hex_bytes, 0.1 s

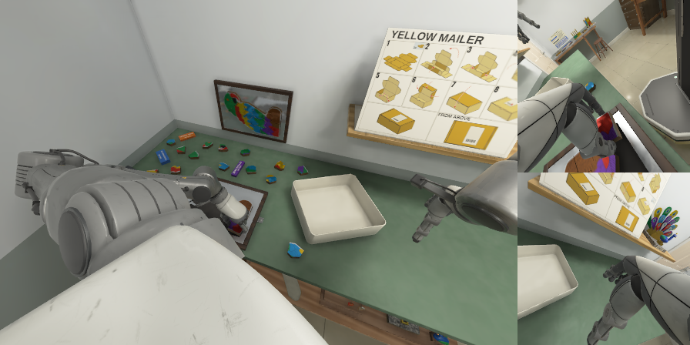R 406 414 227, 0 100 0, 77 0 64, 104, tips 9 -10 133, 25 112 135, 7 113 135, -11 113 131. L -84 660 328, 0 100 0, -90 1 44, 33, tips 13 -15 134, 16 -82 135, 7 -47 70, -11 -45 62. Base. Head 50 47. Camera 719, 0 73 68, 100 0 0

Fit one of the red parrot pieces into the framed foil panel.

8008008008008008000008008008008008008008008008008008008008078398228037FB792D4B800800800800800800800800800800800800800800800800800
